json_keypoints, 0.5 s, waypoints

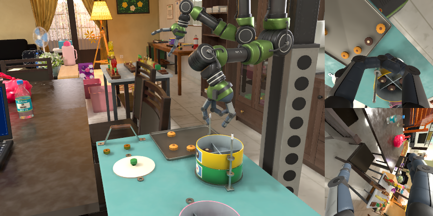R 475 -305 1146, 79 -17 -59, 58 -12 80, 126, tips 0 -75 146, 12 74 147, -12 74 147. L 299 378 929, -3 -12 -99, -77 64 -5, 9, tips 0 21 146, 12 21 97, -12 -33 146. Base. Camera 515 1289 1288, -2 -95 -31, -100 3 -3
{"right": {"points": [380.6, -284.9, 1217.6, 432.6, -296.1, 1087.6, 517.4, -314.3, 1205.1], "thumb": [0.0, -74.9, 145.6], "index": [11.5, 73.7, 146.7], "middle": [-11.5, 73.7, 146.7]}, "left": {"points": [302.4, 391.8, 1048.5, 287.8, 387.2, 928.6, 310.3, 368.7, 930.1], "thumb": [0.0, 20.6, 145.7], "index": [11.5, 21.5, 97.4], "middle": [-11.5, -32.7, 146.4]}, "base": [0.0, 0.0, 0.000]}

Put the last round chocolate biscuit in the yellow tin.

{"right": {"points": [380.7, -284.8, 1217.5, 432.8, -296.0, 1087.5, 517.5, -314.2, 1205.1], "index": [11.5, 73.6, 146.8], "middle": [-11.5, 73.6, 146.8]}, "left": {"points": [342.1, 365.8, 971.5, 317.5, 350.7, 854.1, 337.9, 330.8, 855.8], "thumb": [0.0, 20.4, 145.6], "index": [11.5, 21.5, 97.6], "middle": [-11.5, -32.4, 146.1]}, "base": [0.0, -0.1, 0.000]}
